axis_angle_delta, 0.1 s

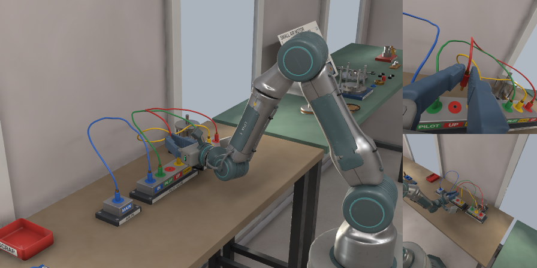R 612 -204 998, 84 -55 1, -55 -84 0, 12. Camera 169 1268 1664, 21 -90 -39, -97 -23 0

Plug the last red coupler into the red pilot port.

position: 0.4 -0.2 -3.3; rotation: 0.62 0.78 -0.07 0.1; gripper: 0.7
